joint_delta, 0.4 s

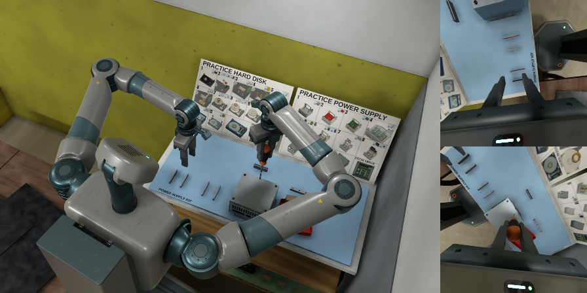R joints 102 40 -83 108 103 -101 13, 560 -197 266, 0 0 -100, 84 -55 0, 29. L joints 97 28 -91 123 97 -89 9, 470 72 160, 0 0 -100, -100 -8 0, 48. Torso joints 660. Base. Camera -365 -507 1496, 55 29 -78, 51 -86 4

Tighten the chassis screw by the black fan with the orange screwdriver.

R495457507508503506118471 B500500500
